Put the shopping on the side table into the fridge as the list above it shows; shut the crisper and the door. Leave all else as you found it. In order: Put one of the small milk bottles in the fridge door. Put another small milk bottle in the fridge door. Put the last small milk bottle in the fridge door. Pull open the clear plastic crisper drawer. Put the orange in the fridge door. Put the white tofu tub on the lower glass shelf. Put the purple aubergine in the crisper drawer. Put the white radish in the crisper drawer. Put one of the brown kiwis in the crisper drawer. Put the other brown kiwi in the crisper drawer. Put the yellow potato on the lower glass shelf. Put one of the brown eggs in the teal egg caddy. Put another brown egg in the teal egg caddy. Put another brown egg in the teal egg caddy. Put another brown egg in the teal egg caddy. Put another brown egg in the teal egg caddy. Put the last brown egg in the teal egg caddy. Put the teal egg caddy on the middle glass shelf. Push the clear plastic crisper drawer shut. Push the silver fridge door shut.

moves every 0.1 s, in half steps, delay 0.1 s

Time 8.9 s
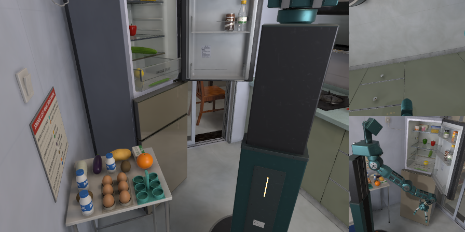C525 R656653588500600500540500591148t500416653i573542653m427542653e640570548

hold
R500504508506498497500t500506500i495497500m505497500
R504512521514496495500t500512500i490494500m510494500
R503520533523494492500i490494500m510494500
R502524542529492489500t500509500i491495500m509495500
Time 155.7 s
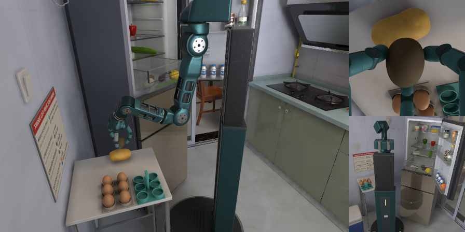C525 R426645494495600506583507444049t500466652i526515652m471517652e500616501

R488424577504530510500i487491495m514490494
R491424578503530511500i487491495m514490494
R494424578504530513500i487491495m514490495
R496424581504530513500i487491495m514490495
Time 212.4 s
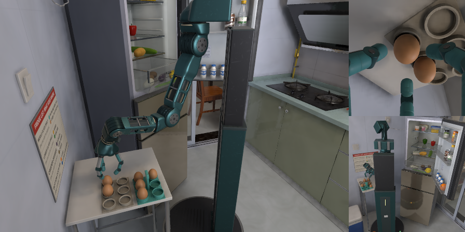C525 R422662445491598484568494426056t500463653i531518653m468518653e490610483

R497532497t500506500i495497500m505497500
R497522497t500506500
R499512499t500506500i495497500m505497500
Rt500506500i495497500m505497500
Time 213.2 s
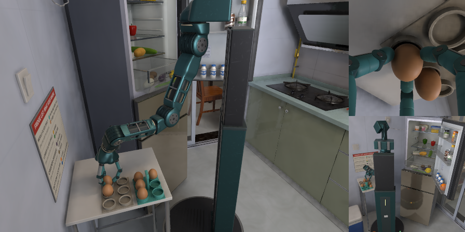C525 R421668444491598483568494426038t500473654i524514653m476514654e489609483

Rt500512494i485491492m516491492
Rt500513494i484491492m516491492
Rt500513495i485491493
hold
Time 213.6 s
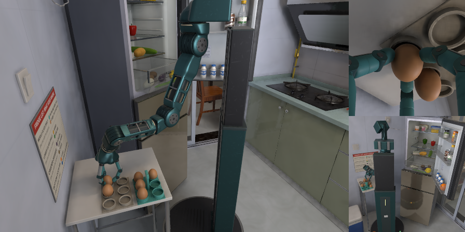C525 R421668444491598484568494426036t500474652i523513652m477513652e489609483

R500496500
R501484499
R504468499
R514452500501496501500
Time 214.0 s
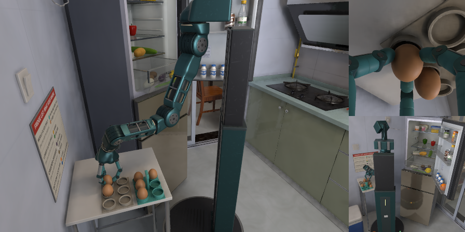C525 R421667444491598484567494426036t500474652i523513652m477513652e489609483

R530442499503490500500
R552434497504484502500
R572432498504480502500
R588440500504476502500
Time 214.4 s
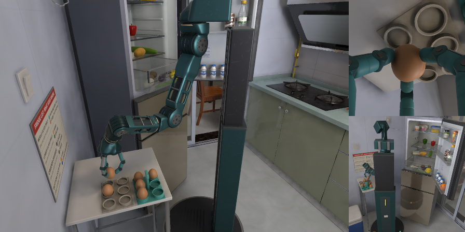C525 R428655444491598485572496431036t500474652i523513652m477513652e493611484

R598450499503474500500
R603460502503472497500
R603468504501472499500
R605486506500474497500
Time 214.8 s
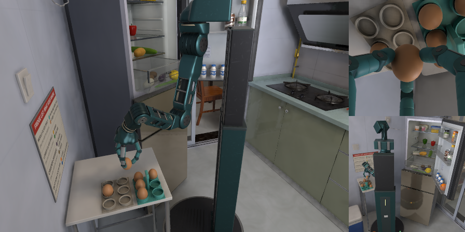C525 R448644444493599485584498446036t500474652i523513652m477513652e504615489

R603504507499478493500
R589526507500486492500
R571548505502496490500
R542566498500506494500
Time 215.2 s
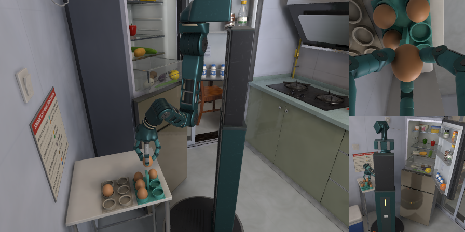C525 R470644445498599485591495459036t500474652i523513652m477513652e514618498

R519576491496512498500
R503570486494510503500
R496556484494506505500
R495542489
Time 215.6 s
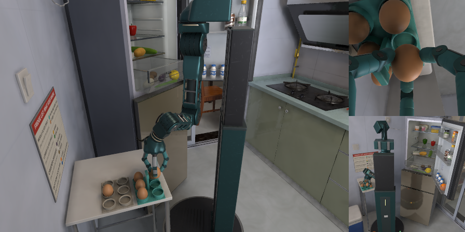C525 R475660443498598483589494454036t500474652i523513652m477513652e518619504

R497534497
R500526500
R500518500
R500508500
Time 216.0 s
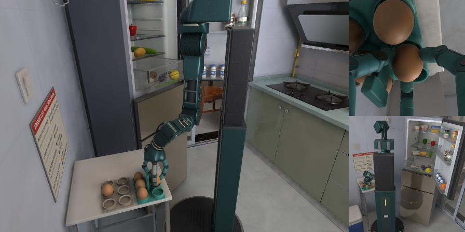C525 R475667442497598482588494453036t500474652i523513652m477513652e518619505

hold
R500500500
hold
Rt500509497i489493495m512494495
R500500500t500503499i496498499m504498499
R500502500t500499500i501500500m499500500
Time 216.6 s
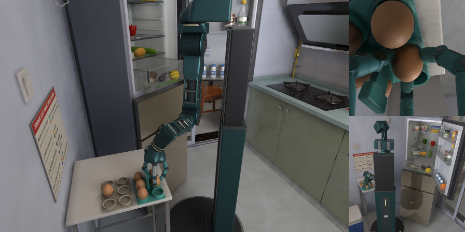C525 R475668442497598482588494453036t500474652i523513652m477513652e518619505

Rt500499500i501501500
Rt500498500i501501500m499501500
Rt500498500i502501500m498501500
R500496500t500494500i505503500m495503500
R500480503
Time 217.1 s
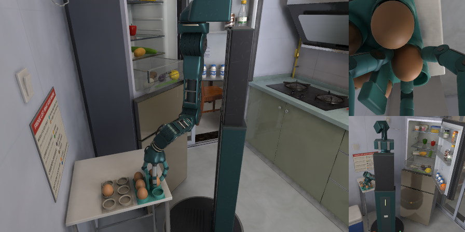C525 R475668442497598482588494453041t500471653i525515652m475514653e518619505

R500460506
R495446510503500500500
R490438512507502502500t500498500i502501500m498501500
R476436506511504503500t500498500m498501500
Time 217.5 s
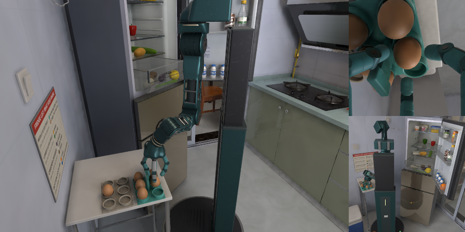C525 R474661444497598482588494453051t500466653i530517653m471517653e518619504

R458440496513504505500t500498500
R437452483515506508500
R422468472517508509500
R412488465517508506500
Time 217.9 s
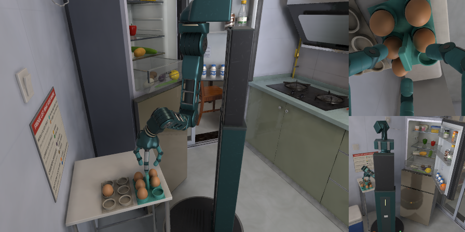C525 R466648443493599491587502450055t500464653i531518653m469518653e512617494

R408506463515508505500
R408520463514508503500
R410528464511506503500
R419530467508504503500
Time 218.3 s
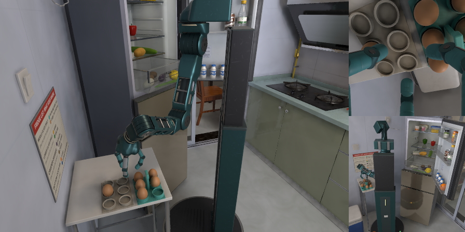C525 R446649436490599504583511446055t500464653i531518653m469518653e500611478

R430530473
R444524479500502503500
R457518483499502501500
R476510489499502501500
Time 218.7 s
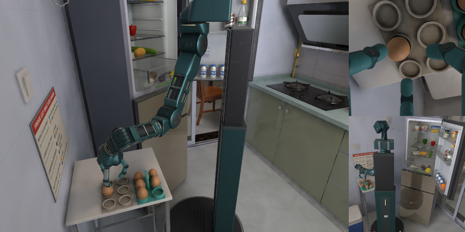C525 R430655430489599509582514444055t500464653i531518653m469518653e490603468

R494504497
hold
hold
R500500500
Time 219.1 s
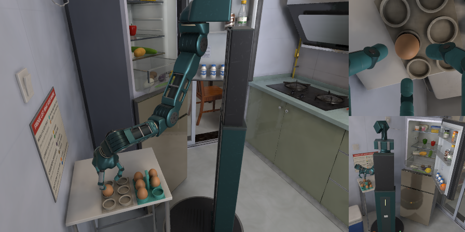C525 R427656429488599509581514444055t500464653i531518653m469518653e488601467

R500504500
R496522501
R496542504
R496546504
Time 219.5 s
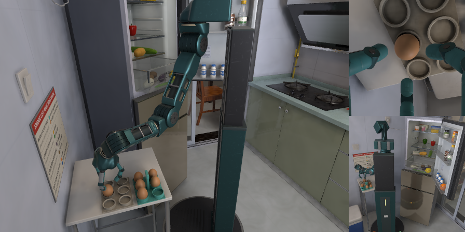C525 R427658429488599509581515444055t500464653i531518653m469518653e488601467

R496540504t500503500i497498500m503498500
R496530501t500506500i495497500m505497500
R497524503
R499514501t500506500i495497500m505497500
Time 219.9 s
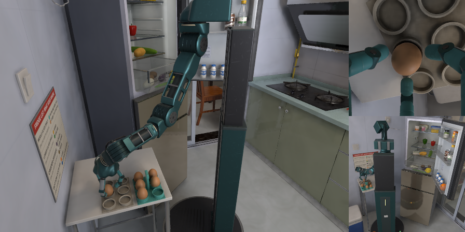C525 R426667430488599509581514444050t500466653i529517653m471517653e487600466

Rt500506500i495497500m505497500
Rt500506500m505497500
Rt500501500i495497500m502499500
Rt500503499i497498499m504498498
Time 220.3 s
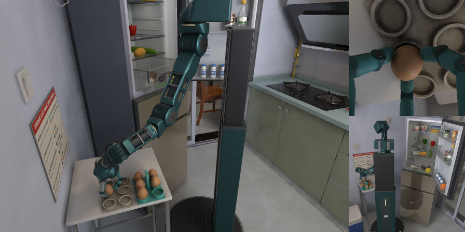C525 R426668430488599508581515444039t500473653i524514653m476514653e487600466

Rt500508497i491495496m510494496
Rt500513495i487492493m515491493
Rt500510496i489494495m512493495
hold
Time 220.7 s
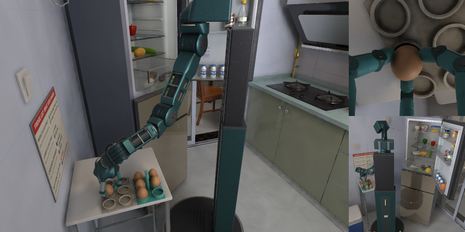C525 R426668430488599508581514444036t500474653i522513652m477513653e487600466

hold
R500484500
R504468499500498500500
R516456496500496500500
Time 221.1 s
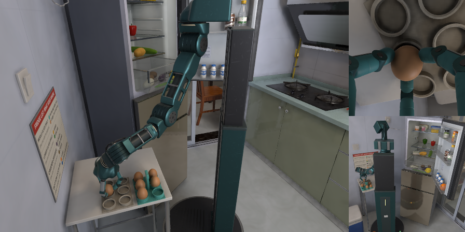C525 R426667430488599508581515444036t500474652i522513652m477513653e487600466

R529448492500492500500
R551444484500486503500m512493495
R576446481500480503500t500511496i488493495m514492494
R591456480499474501500t500512495i486492494m515491493
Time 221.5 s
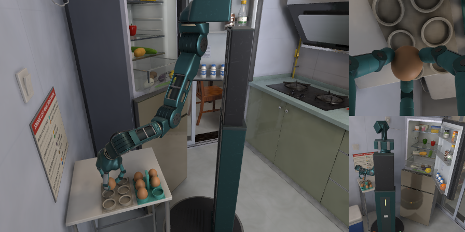C525 R434655427486599507585515450036t500474652i522513652m477513653e495606470

R598466482497472503500i486492493m516490492
R601478487496470501500
R602490494497468500500
R600508504499468499500
